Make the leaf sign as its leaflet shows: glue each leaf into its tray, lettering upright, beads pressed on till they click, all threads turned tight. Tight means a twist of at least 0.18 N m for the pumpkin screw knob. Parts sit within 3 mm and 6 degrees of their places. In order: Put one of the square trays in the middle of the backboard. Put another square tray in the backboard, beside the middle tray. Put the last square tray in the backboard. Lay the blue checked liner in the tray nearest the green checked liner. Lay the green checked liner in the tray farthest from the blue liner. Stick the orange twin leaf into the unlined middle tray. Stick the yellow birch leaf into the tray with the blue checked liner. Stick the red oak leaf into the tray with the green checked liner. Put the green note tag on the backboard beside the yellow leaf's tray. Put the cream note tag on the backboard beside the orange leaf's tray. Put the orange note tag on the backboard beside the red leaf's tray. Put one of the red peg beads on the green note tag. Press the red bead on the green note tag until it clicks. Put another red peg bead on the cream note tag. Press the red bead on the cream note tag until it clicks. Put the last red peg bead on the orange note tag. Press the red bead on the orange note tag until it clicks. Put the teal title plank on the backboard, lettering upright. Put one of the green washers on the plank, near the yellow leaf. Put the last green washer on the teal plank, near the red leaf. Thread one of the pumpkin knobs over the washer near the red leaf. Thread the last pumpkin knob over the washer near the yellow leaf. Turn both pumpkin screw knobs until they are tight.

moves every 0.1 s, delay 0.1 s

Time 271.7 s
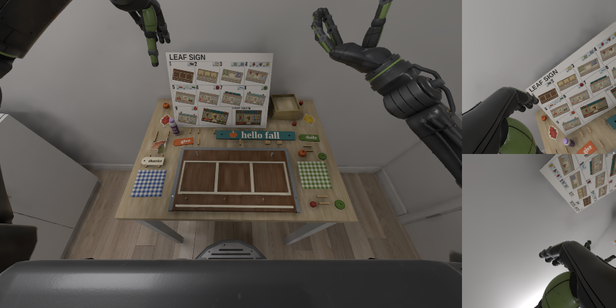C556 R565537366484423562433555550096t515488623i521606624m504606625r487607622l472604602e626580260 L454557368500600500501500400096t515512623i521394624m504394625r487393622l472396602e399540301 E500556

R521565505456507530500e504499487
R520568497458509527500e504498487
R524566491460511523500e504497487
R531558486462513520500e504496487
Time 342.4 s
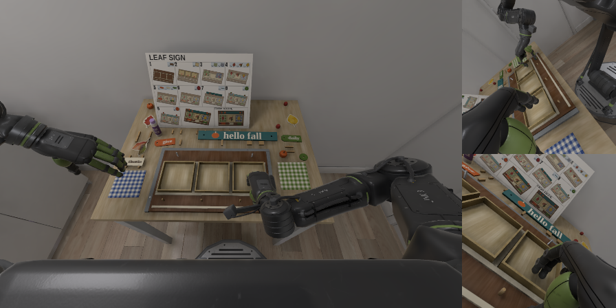C556 R519641310497598518495482598046t510507625i524568625m507568625r490540566l479539560e596590294 L410607307500600500400500500096t515512623i521394624m504394625r487393622l472396602e366551240 E500556

R500481499t505517499e498493505
R500488499t504513499
R500494499t502507499
hold
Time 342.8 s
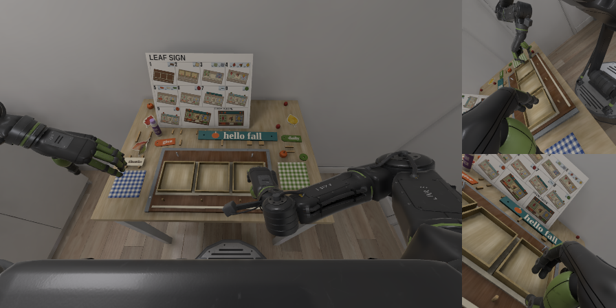C556 R519636310497598518495482598029t515524624i524568625m507568625r490540566l479539560e596589296 L410607307500600500400500500096t515512623i521394624m504394625r487393622l472396602e366551240 E500556

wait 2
Lt500501500i500498500
Lt500507497i500492496m500495498r500498499
Lt498514492i500486492m500487492r500491495l500495497
Lt500519488i500481487m500484489r500488492l499491494
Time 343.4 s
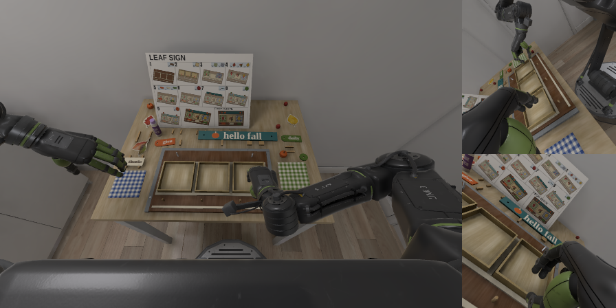C556 R518636310497598518495482598028t515525624i524568625m507568625r490540566l479539560e596589296 L410607307500600500400500500096t515519620i521389622m504388622r487390620l472394602e366551240 E500556

Lt500517488i500482486m500485489r500481486l498484486
Lt501510490i500489490l498484485
Li500494494m500492494r500490492
Lt500501498
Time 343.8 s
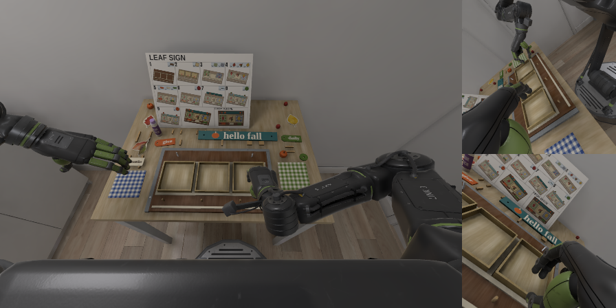C556 R518636310497598518495482598028t515525624i524568625m507568625r490540566l479539560e596589296 L410607307500600500400500500096t515536607i521371608m504372611r487371606l470378587e366551240 E500556

Ll499497497
R505498504500498500500 L500504501t500493507i500513510m500513510r500512510l502511511
R512495512499494500500 L499513504t500488509i500513510m500513510r500512510l502510511
R520492521499489500500 L497524508500499500500t500489509i500513510m500513510r500513509l502510509
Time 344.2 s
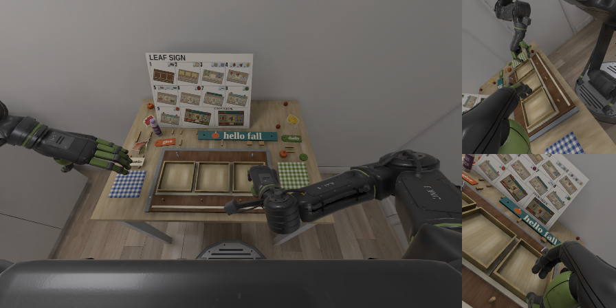C556 R521635313496598517490482598028t515525624i524568625m507568625r490540566l479539560e600585295 L409610308500600500400500500096t515530612i521380615m504379617r487379613l471384593e367552241 E500556

R527489528498485499500 L495534512t500492506i500505504m500506504r500506504l501505504
R531487525498483499500 L494540513500499500500t500495503i500504503m500504503r500504503
R530487514498483500500 L493544515t500496502m500502501
R528488503498484500500e532467467 L492544515501499500500t500501499i500503501m500502500
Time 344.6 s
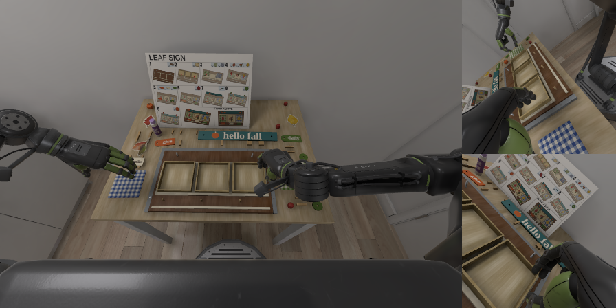C556 R532630322494599513467486593028t515525624i524568625m507568625r490540566l479539560e618569283 L406627314500600499400500499096t515520619i521386620m504386622r487385617l473391599e367558248 E500556

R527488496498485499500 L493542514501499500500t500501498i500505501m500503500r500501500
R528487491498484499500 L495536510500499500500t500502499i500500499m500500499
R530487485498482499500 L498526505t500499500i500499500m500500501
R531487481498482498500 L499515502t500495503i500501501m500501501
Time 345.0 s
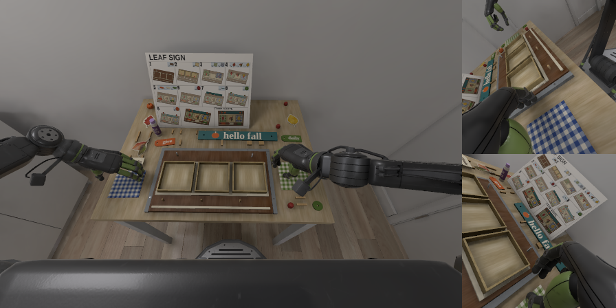C556 R545625318493599508445489583028t515525624i524568625m507568625r490540566l479539560e630557266 L403644319501600499400501497096t515521618i521388620m504387621r487386618l473391599e370566255 E500556

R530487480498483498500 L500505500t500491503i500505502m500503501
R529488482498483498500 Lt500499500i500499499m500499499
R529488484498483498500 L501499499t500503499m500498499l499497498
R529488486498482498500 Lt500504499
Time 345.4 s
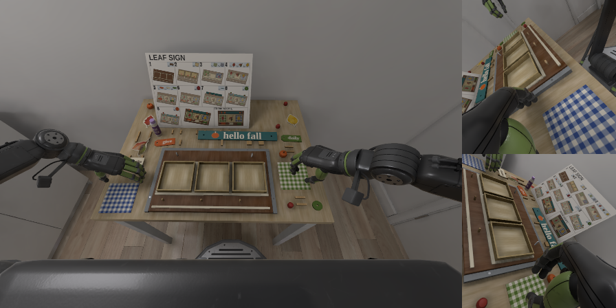C556 R558619311494600504425493566028t515525624i524568625m507568625r490540566l479539560e634553246 L403645320500600499400500497096t515518619i521389620m504388621r487386618l472390599e370567256 E500556

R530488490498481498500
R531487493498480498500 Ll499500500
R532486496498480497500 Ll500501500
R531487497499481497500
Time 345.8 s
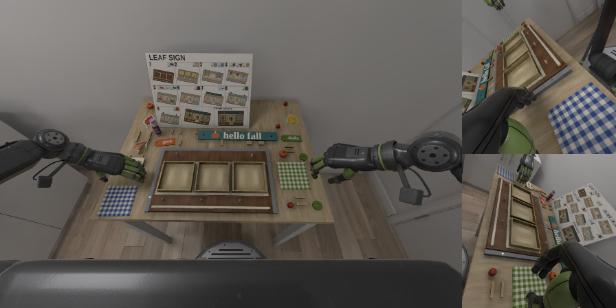C556 R571614308496600502410496543028t515525624i524568625m507568625r490540566l479539560e634554237 L403645320500600499400500497096t515519619i521388620m504387621r487386618l471389598e370567256 E500556

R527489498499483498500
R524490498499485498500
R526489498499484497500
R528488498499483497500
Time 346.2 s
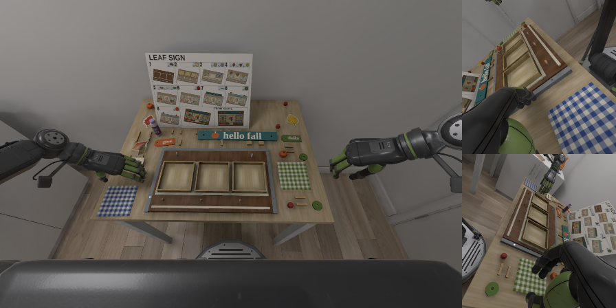C556 R583609307499600501402499520028t515525624i524568625m507568625r490540566l479539560e634554237 L403645319500600499400500497096t515519619i521388620m504387621r487386618l472389597e369567256 E500556

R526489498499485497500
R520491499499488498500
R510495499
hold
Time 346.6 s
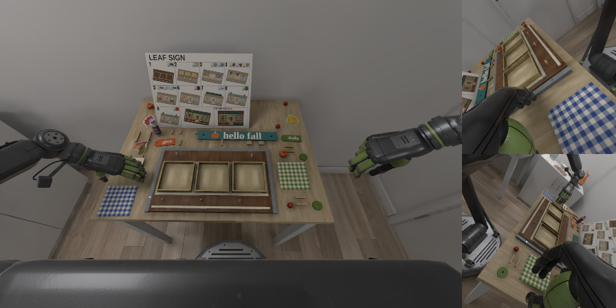C556 R591605307501600500400501502028t515525624i524568625m507568625r490540566l479539560e634553239 L403645319500600499400500497096t515519619i521388620m504387621r487386618l472389597e369567256 E500556

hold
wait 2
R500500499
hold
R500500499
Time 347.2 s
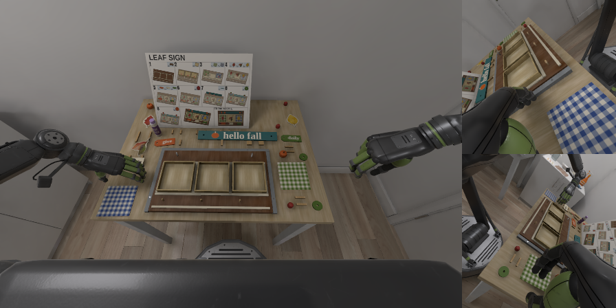C556 R591606307501600500400501503028t515525624i524568625m507568625r490540566l479539560e634553239 L403645319500600499400500497096t515519619i521388620m504387621r487386618l472389597e369567256 E500556

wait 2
L500499498
L498498490
L496496480
L493494469500500499500
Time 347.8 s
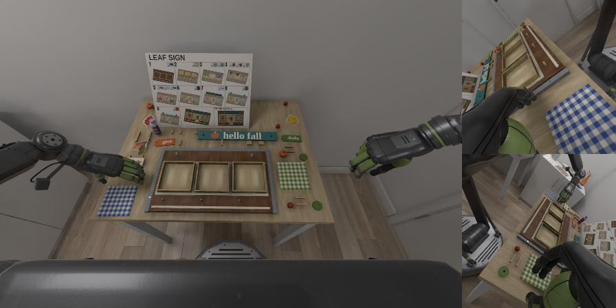C556 R591606307501600500400501503028t515525624i524568625m507568625r490540566l479539560e634553239 L402645315500600499400500497096t515519619i521388620m504387621r487386618l472389597e368564253 E500556

L492495464
L494501472500499499500
L497507484
L499506493
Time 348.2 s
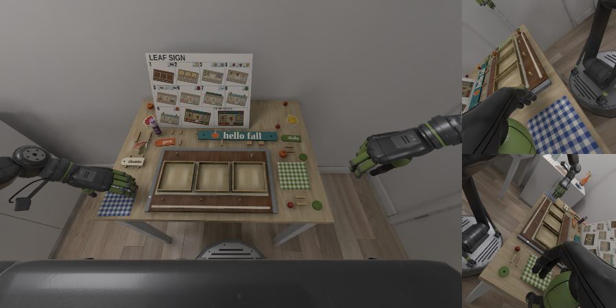C556 R591606307501600500400501503028t515525624i524568625m507568625r490540566l479539560e634553239 L400645304501600500400501496096t515519619i521388620m504387621r487386618l472389597e366558245 E500556

hold
L500500500
hold
L500501499
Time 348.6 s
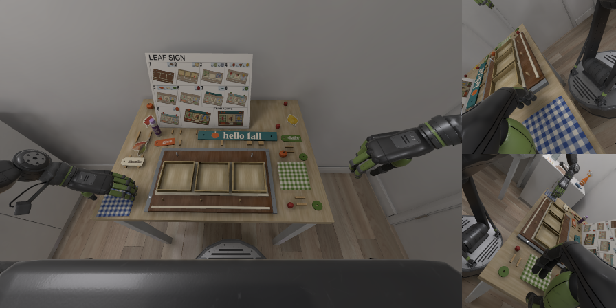C556 R591606307501600500400501503028t515525624i524568625m507568625r490540566l479539560e634553239 L400646303502600499400502496096t515519619i521388620m504387621r487386618l472389597e366558245 E500556

L500506499
L500512500500501500500
L500513500
L500511500
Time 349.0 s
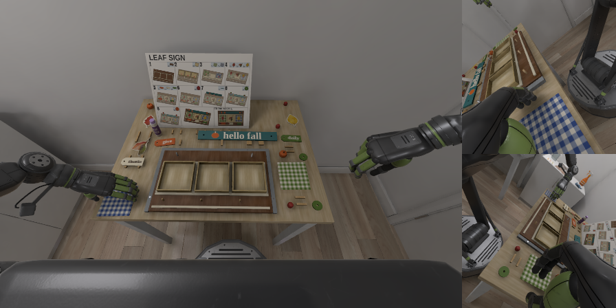C556 R591606307501600500400501503028t515525624i524568625m507568625r490540566l479539560e634553239 L400651303502600499400502497096t515519619i521388620m504387621r487386618l472389597e367560247 E500556

hold
L500501499
hold
hold
Lt500495503i500503502m500504503r500504503l500506505
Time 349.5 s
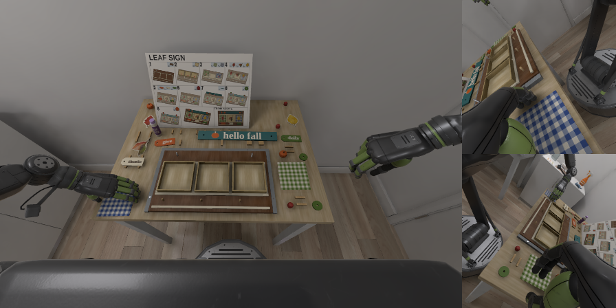C556 R591606307501600500400501503028t515525624i524568625m507568625r490540566l479539560e634553239 L400652303501600499400501497096t515519619i521388620m504387621r487386618l472389597e367561247 E500556

hold
Li500503502m500505503r500505503
Lt500495502i500504502m500506502r500504502
Lt501497501i500499500m500503500
